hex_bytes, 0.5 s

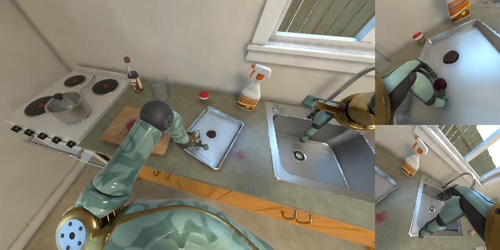R 336 286 200, 0 100 1, 67 0 74, 81, tips 13 -10 103, 18 89 104, 3 90 105. L 57 581 311, 29 95 -5, -11 -2 -99, 22, tips 13 -15 91, 14 -63 92, 5 -36 57. Camera 590, 0 81 59, 100 0 0

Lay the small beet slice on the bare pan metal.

8008008008008008000008008008008008008008008008008998C04D280080080085180186284D80078584D80080281E
